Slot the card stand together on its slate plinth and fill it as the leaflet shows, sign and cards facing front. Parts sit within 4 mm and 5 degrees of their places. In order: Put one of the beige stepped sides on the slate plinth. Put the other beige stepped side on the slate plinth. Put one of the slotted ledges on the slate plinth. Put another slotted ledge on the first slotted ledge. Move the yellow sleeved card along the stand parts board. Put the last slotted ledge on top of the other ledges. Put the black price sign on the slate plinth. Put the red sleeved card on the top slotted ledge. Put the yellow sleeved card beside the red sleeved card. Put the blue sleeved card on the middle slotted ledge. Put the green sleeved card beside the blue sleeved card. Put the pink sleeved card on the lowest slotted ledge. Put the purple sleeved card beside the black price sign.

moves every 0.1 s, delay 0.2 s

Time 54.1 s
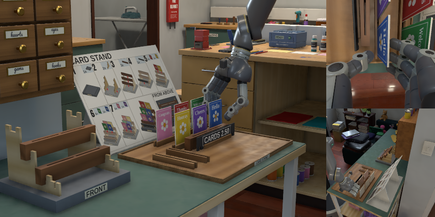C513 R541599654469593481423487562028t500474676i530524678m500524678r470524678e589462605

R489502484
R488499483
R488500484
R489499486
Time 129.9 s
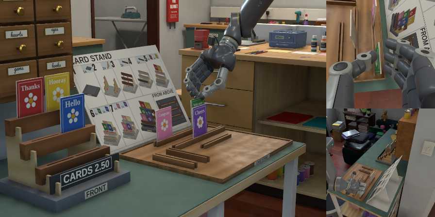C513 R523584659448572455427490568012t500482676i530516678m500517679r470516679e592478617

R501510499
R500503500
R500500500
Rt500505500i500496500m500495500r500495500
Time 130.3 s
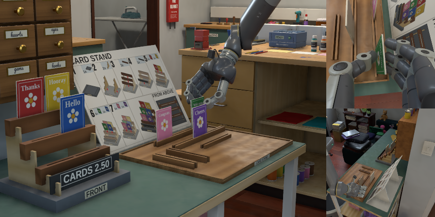C513 R524591659448572455427489568012t500482676i530516678m500517679r470516679e591481618

Ri500495500m500494500r500494500
Rt500505500i500495500m500494500r500494500
Rt500505500i500495500m500494499r500494499
R500499500t500505500i500495500m500495499
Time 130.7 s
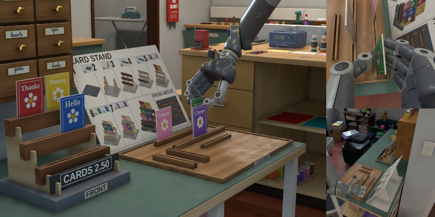C513 R524591659448573455427489568004t500485676i530513678m500513679r470512679e591480618

R500494500t500502499i500499499m500498499r500498499
R500489500t500505497i500498499m500497499r500497499
R500488500t500509495i500497498m500496498r500495498
R500489500t500510495i500496498m500495498
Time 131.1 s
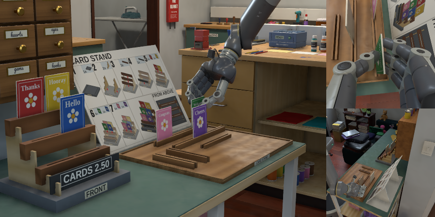C513 R523590659448573455427489568000t500487677i530511678m500510678r470509678e591479617

Ri500495498r500495498
Rm500495498
R499500500
Rr500495498
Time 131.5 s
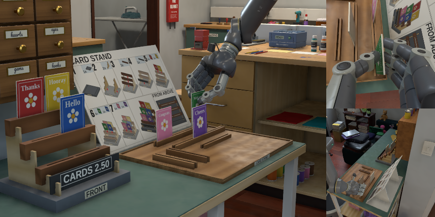C513 R524586659448573456427489568000t500488675i530510678m500510678r470509678e592477617

hold
hold
R496496487
R491491473
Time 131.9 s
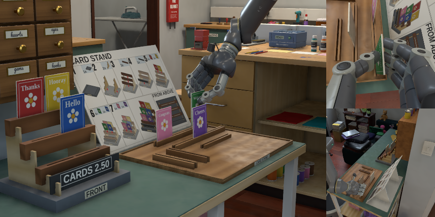C513 R523586659448573455427489568000t500488675i530510678m500509678r470509678e592477617

R485486463e493472479
R481484458501500501500e492471476
R478484457
R476483457
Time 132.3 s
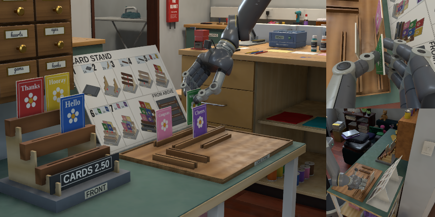C513 R517581644447572456428488568000t500488675i530510678m500509678r470509678e590466608

R475484459
R473485460500500501500
R471487460
R470489460
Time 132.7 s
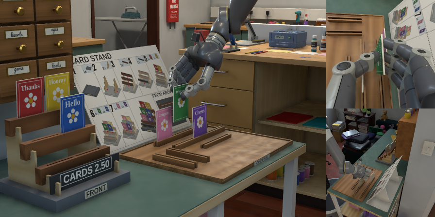C513 R507575627446572456428488568000t500488675i530510678m500509678r470509678e587458600

R469491460501499501500
R468492460
R469492460
R469492459500500501500
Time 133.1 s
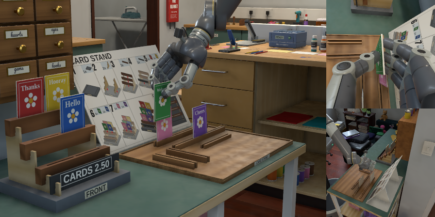C513 R492570607446572457427486567000t500488675i530510678m500509678r470509678e582451589

R471491459501501501500
R472490458501501501500
R472489457
R473487458501500501500
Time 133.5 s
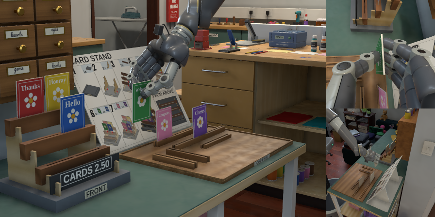C513 R479566589445572458428485568000t500488675i530510678m500509678r470509678e577448581

R475485458
R476484458500500501500
R476484458500500501500
R475483458501500502500
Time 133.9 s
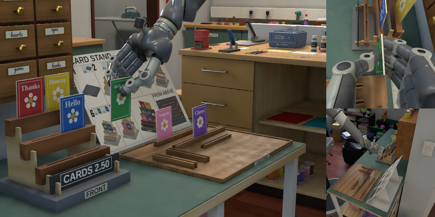C513 R467560570444572458428484567000t500488675i530510678m500509678r470509678e574445572

R475483457
R474484458
R472486459
R471489459501500501500
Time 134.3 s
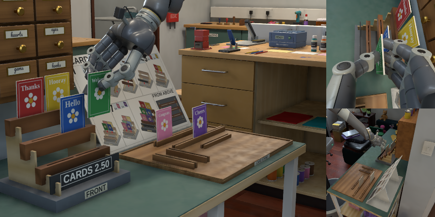C513 R456553551443571458428482567000t500488675i530510678m500509678r470509678e571443563

R470491458501500502500
R469494461
R467509476
R467523492
